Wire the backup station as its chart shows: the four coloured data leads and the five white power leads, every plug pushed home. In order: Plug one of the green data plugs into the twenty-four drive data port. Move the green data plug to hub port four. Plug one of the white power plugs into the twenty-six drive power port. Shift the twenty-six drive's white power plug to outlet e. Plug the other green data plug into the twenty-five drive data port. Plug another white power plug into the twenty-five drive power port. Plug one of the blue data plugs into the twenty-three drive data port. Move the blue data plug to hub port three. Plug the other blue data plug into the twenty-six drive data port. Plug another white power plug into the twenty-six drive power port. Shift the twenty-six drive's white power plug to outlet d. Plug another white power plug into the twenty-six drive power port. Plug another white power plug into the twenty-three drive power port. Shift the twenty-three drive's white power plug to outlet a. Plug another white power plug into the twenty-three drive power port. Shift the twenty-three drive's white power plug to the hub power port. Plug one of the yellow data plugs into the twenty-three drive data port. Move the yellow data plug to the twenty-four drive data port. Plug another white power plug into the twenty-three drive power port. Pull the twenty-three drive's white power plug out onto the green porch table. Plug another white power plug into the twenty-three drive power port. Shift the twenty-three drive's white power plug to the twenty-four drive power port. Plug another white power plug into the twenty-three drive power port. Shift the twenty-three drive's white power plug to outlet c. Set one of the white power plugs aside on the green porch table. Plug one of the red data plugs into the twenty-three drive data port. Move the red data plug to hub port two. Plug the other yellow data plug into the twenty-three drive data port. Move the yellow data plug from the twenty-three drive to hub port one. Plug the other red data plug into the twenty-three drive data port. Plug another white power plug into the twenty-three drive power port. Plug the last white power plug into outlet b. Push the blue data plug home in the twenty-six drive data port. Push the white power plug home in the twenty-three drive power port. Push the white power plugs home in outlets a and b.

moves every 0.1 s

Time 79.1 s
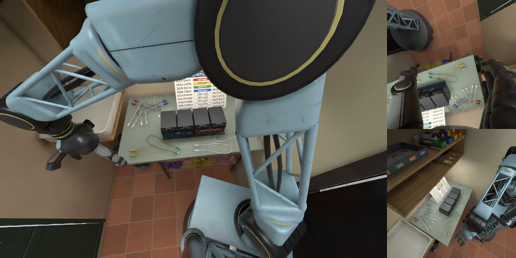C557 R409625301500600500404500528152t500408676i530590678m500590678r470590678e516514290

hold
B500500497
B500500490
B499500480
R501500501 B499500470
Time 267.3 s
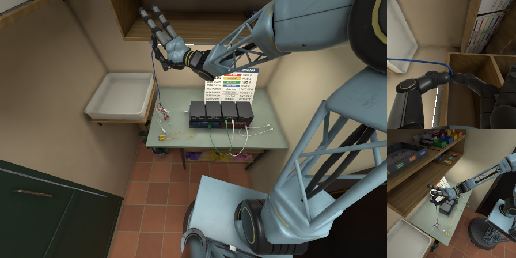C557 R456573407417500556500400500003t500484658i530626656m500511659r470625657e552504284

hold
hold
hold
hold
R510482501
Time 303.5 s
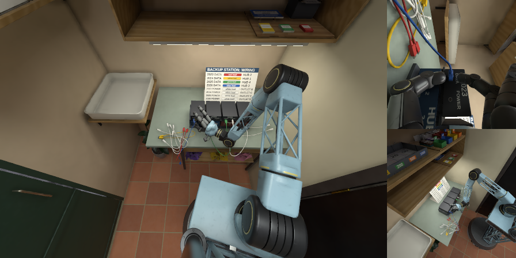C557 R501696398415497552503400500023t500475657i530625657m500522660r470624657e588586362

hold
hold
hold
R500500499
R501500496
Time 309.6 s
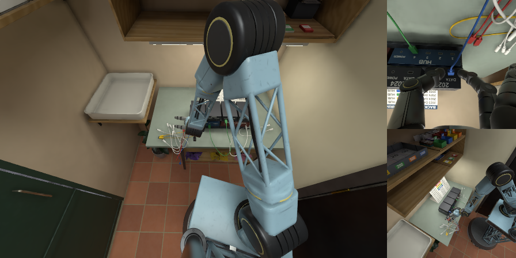C557 R500693393500573568400499502029t500473676i530625657m500525678r470625657e522532324

hold
hold
hold
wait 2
R500500502500499500500t500503500m500497500
R500499504t500505500m500494500
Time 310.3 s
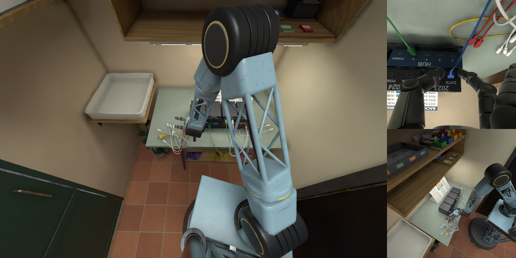C557 R500695394500573568400499502028t500473676i530625657m500525678r470625657e521533326

R500499504t500505500
Rt500505500m500494500
Rt500505500m500494500
Rt500505500m500494500
Rt500502500m500494500
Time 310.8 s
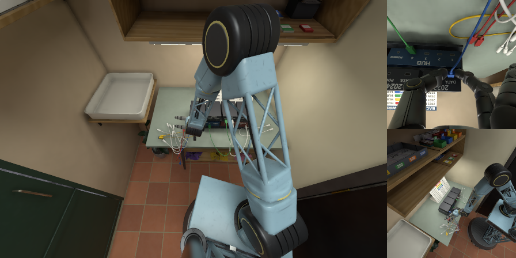C557 R500695395500573568400499501014t500479676i530625657m500517679r470625657e522533326

Rt500511496i500498502m500483492r500497503
Rt500522490i500495505m500466481r500493506
Rt500531483i500491508m500455470r500493506
Ri500491507m500457472r500492506
Rt500531484i500492506m500456472r500492506
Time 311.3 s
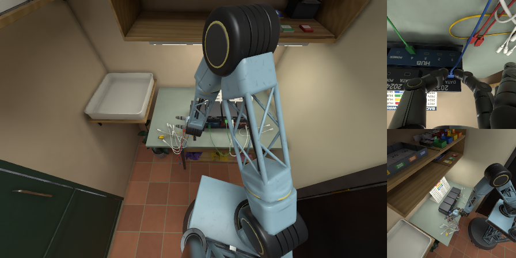C557 R500695395500573568400499501010t500481675i530617663m500514678r470618663e522533326

Ri500492506r500492506
Rt500530485i500492505m500455471r500492505
Ri500508494r500508494
Ri500512490r500516487
Ri500514489r500515488
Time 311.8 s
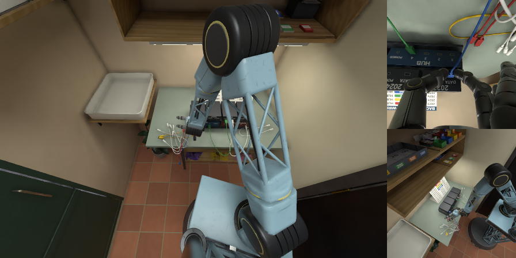C557 R500695395500573568400499501010t500482675i530618663m500515678r470618663e522533326

Ri500507493r500508493
Ri500506494
Ri500506494
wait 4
R500500497
R500500494
R500500491
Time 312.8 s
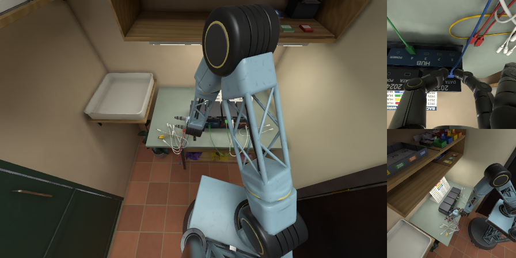C557 R500695394500573568400499501010t500482675i530621660m500514678r470626656e522533326

R500499488
R500499485
R500499487
R500500493
hold
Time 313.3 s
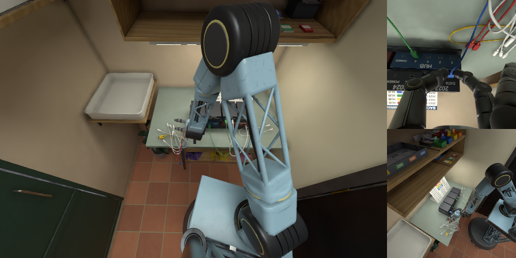C557 R500695389500573568400499501010t500482675i530621660m500514678r470626656e521532324

hold
hold
R506504499
R513509499
R520514499
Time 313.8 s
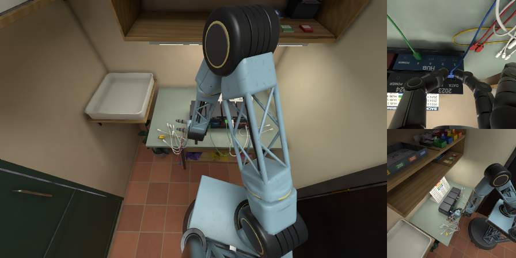C557 R503697389500573568400499501010t500482675i530621660m500514678r470626656e522533326

R524518498500501500500
R527519498
R527520499500500500500
R524519500e517517522
R520519501
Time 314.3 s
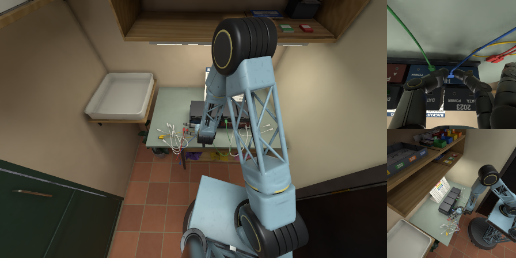C557 R516707389501573568400499502010t500482675i530621660m500514678r470626656e528541336

R513517502500499500500
R507514502
R504508501
R502503501
hold
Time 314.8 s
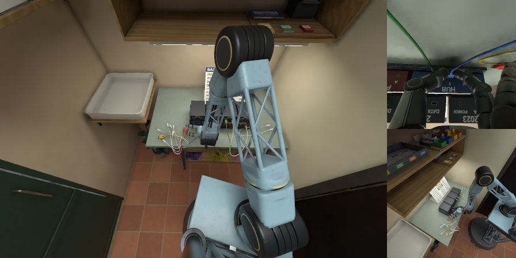C557 R519712389500573568400499501010t500482675i530621660m500514678r470626656e531547342

hold
hold
hold
R500499504
R501499508
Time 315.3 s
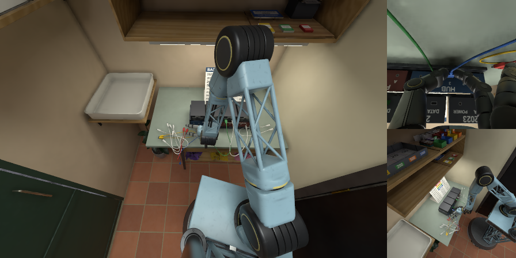C557 R519711391500573568400499501010t500482675i530621660m500514678r470626656e531546342

R501499509
R501499506
R500499505
R501500506
R501500505
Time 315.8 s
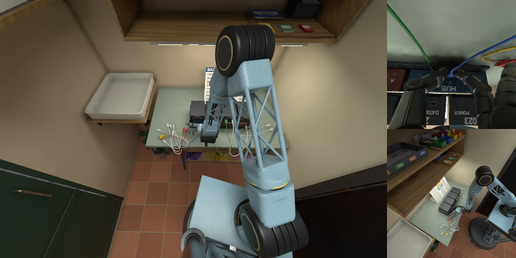C557 R519711393500573568400499501010t500482675i530621660m500515678r470626656e531546342

hold
hold
R500500504
hold
hold
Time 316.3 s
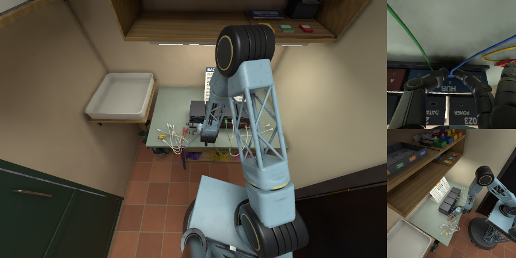C557 R519711393500573568400499501010t500482675i530621660m500515678r470626656e531546342

hold
hold
R500500505
R501500507
R501500508
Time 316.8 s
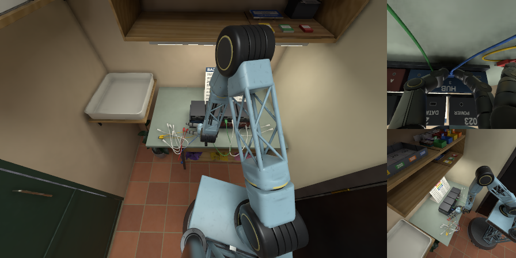C557 R519711394500574568400499501010t500482675i530621660m500515678r470626656e531546342

R501500510
R501500512
R501500513
R501500514
R501500516i500506494
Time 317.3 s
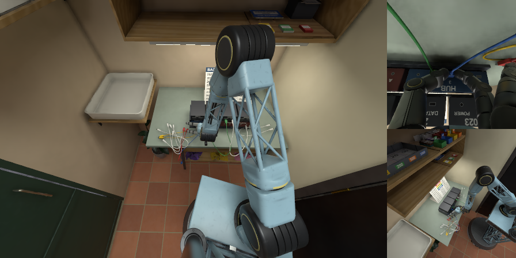C557 R519711395500574567400499502009t500482675i530621660m500515678r470626656e531546342

hold
R501499513
R501500511i500506494
R501499509
R500500506i500506494
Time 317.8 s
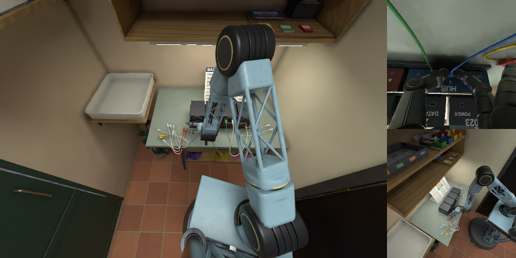C557 R519711395500574567400499501009t500482675i530622660m500515678r470626656e531546342

R500500505i500506494
R500500504
hold
hold
hold
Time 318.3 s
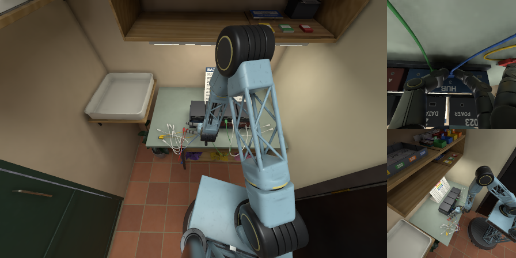C557 R519711395500574568400499501009t500482675i530623658m500515678r470626656e531546342

R500499503
R500499501
hold
hold
Rt500493500i500505495m500503498
Rt500489500m500508499
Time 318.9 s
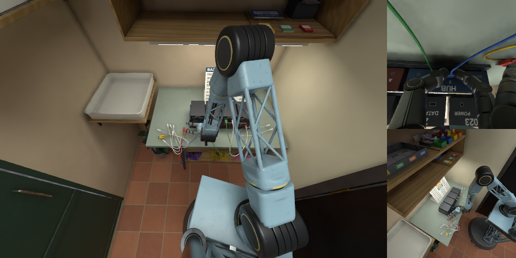C557 R519711395500573568400499501012t500481675i530624658m500516677r470626656e531546342

Rt500486499
R500500501t500486500i500504496m500509499
Rm500507501
Rt500493503m500503501
Rt500498505m500500502
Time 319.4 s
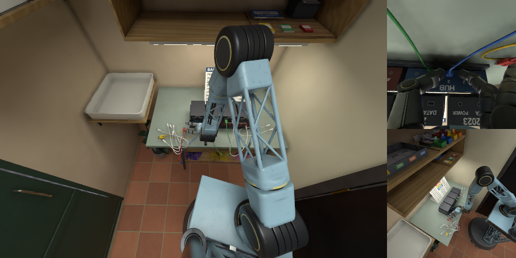C557 R518711395500573568400499501029t500474673i530624657m500526677r470626656e531546342

Rt500504506
R503501500500500501500t500509504
Rt500510503m500499500
R501501500t500510499
Rt500506496
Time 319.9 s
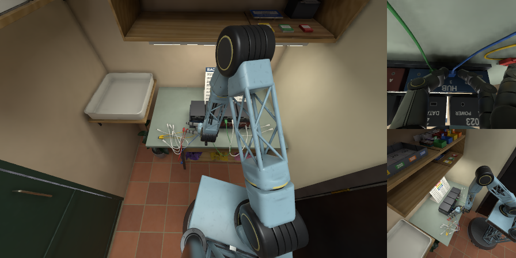C557 R519711395500573568400498501019t500483678i530624657m500525678r470626656e531546342

Rt500497495
Rt500490496
R498499499t500490496
R498498495t500490495
R498496491499500499500t500491497i500503497
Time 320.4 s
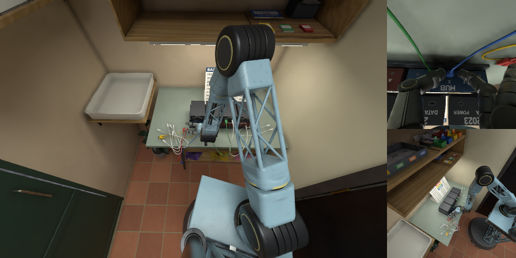C557 R518711394500573568400498501027t500474671i530624657m500525678r470626656e531546342

R498493488t500495500
R499489485t500502503
R501485481t500504504e503486488
R500480479499500500500t500505504
R500472479496500500500
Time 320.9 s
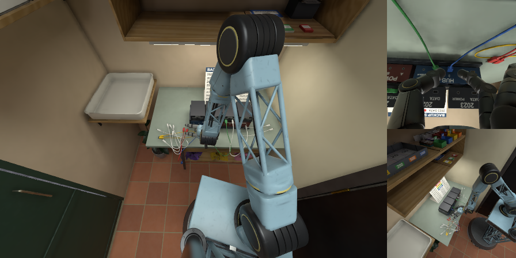C557 R518705386500574567400499501028t500474674i530625657m500525678r470626656e531539335

R500465483492500500500
R500461489489500500500e517454450
R501461494486500500500
R501469498486500500500
R499478500488500501500
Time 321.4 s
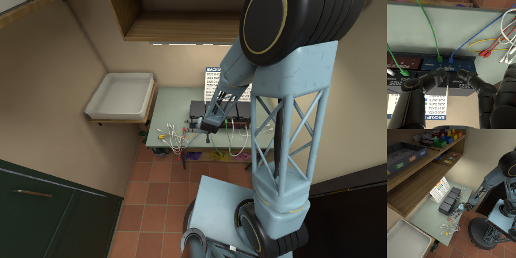C557 R518686380500586551400499501026t500476676i530625657m500525678r470626656e535519313

R500486501489501500500
R501488502490501500500
R498490501494500501500
hold
hold
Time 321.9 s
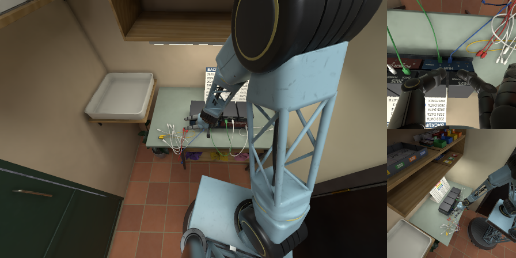C557 R518682380499591542400498501026t500476676i530625657m500525678r470626656e529515303

hold
hold
hold
R501501500e502500502
Re502500502
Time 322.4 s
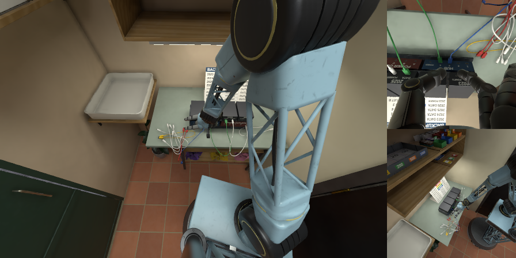C557 R518682380499591542400498501026t500476676i530625657m500525678r470626656e529515303

hold
hold
R500505502502501498500
R500512505505502496500e497509515
R499519508508503496500
R500523510509503496500
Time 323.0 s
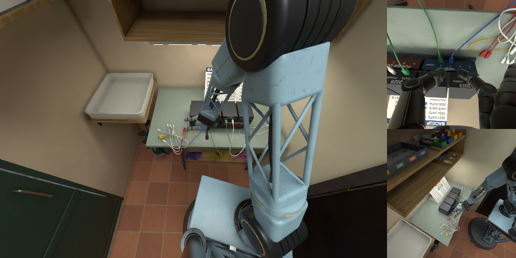C557 R518687382504588547400502504026t500476676i530625657m500525678r470626656e529519309

R501525512511501498500
R500528513513499500500
R502528514514498502500
R502525513513497504500
R500521510510497504500
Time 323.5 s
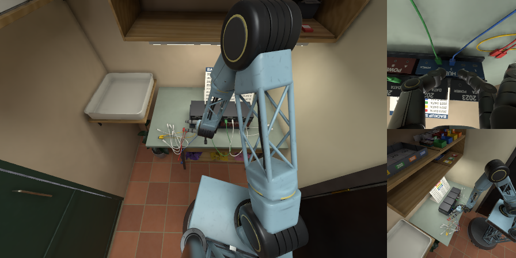C557 R519700389504577564400502504026t500476676i530625657m500524678r470626656e532533330

R501519508506498503500
R501516507503499501500
R501513505
R500507503
hold
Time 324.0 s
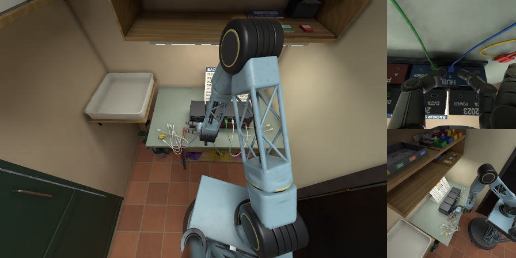C557 R519707392501573568400499502026t500476676i530625657m500524678r470626656e533542339

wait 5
R500499500
hold
hold
hold
R500504502
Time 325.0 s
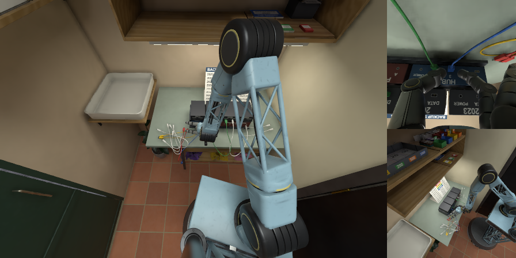C557 R519707392501573568400499502026t500476676i530625657m500524678r470626656e533542339

R500508504501500501500
R500511505
R501510504
hold
Rt500499500
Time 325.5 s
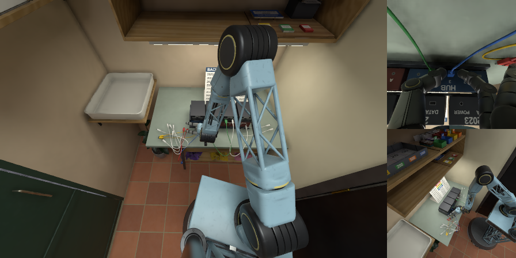C557 R519711394501573569400499502025t500477676i530625657m500524678r470626656e533546343

R500500500t500497501
Rt500496501
Rt500495501
Rt500494501
Rt500502500i500500499m500498500r500499501
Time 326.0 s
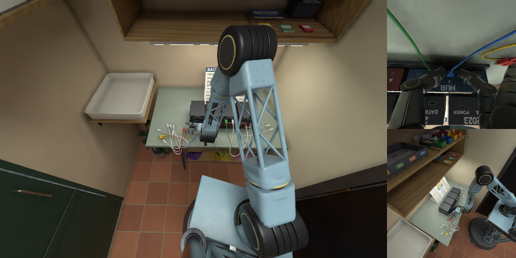C557 R519711394500573569400498502026t500475676i530625657m500524678r470626656e533546342

R502501500t500505500m500495500
R503501501499501500500i500501499m500495500
Rt500505500i500503497m500495500
R501499500t500504500m500495500
Rt500504500m500495500
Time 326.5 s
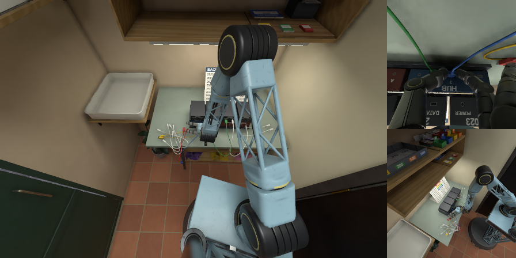C557 R519711394501573568400499503015t500481676i530621660m500519679r470625657e533546342

Rt500499500m500499499
R500500500t500510496i500502498m500482492r500497503
Rt500522489i500499501m500465481r500493506
Rt500531483i500495504m500455472r500493506
Rt500529484i500493505m500457473r500492506
